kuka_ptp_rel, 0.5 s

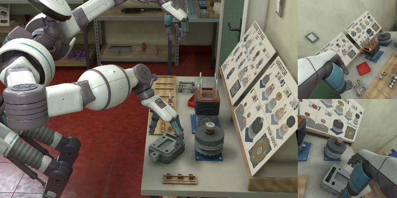R joints -21 113 56 126 60 -83 97, 675 -360 80, 0 0 -100, 81 -59 0, 111, tips 21 -8 153, 30 124 155, 6 124 155. L joints 148 54 -87 113 86 -75 42, 718 156 286, 0 -1 -100, -94 35 0, 11, tips 21 -36 153, 23 -80 155, 9 -54 93. Torso joints 276. Base. Camera 686 -1513 896, -5 87 -49, 100 5 -1

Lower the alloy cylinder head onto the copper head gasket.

R: PTP_REL {A1 -3.05, A2 0.74, A3 -2.50, A4 0.03, A5 -4.10, A6 2.64, A7 3.27}
R: GRIP(110.6)
